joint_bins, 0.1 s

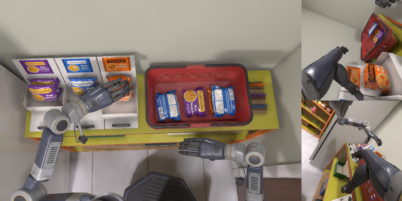R joints 50 33 -54 113 95 -92 -48, 342 -44 935, -3 49 -87, -7 87 49, 96, tips 15 -17 120, 21 107 122, 4 110 123, -13 113 119, -27 107 100. L joints 91 78 -67 104 118 -55 -67, 486 316 1055, 65 -10 -76, -35 85 -41, 96, tips 15 33 110, 21 -126 110, 4 -127 112, -12 -127 108, -30 -122 87. Torso joints 495. Base. Camera 221 106 2061, 26 5 -96, 21 -98 0

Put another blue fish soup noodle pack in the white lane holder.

118 147 137 119 136 128 135 255 128 127 128 128 128 128 128 128 128 128 128 128 128 128 128 126 128 129 124 134 125 137 255 128 128 128 128 128 128 128 128 128 128 128 128 128 128 128 128 128 128 128
